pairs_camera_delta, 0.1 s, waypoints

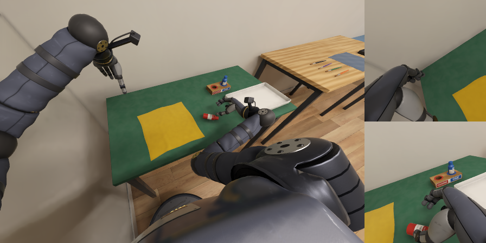R 197 -70 657, -75 20 63, 22 -82 53, 54, tips 15 12 124, 24 81 125, 6 81 125, -10 40 66, -21 39 60. L -248 -157 494, 0 62 79, 47 69 -54, 96, tips 15 12 123, 21 -106 124, 4 -106 125, -13 -107 122, -28 -104 102. Base. Head -28 52. Camera 571, 0 -62 -79

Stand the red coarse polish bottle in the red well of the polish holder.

R: position x=+0 y=+10 z=+12 rotation rx=+0.1 ry=+0.0 rz=+0.5 grip=-1 thumb thumb_x=+0 thumb_y=+0 thumb_z=+0 index index_x=+0 index_y=+0 index_z=+0 middle middle_x=+0 middle_y=+0 middle_z=+0 ring ring_x=+0 ring_y=+0 ring_z=+0 little little_x=+0 little_y=+0 little_z=+1 | L: position x=+0 y=+0 z=+0
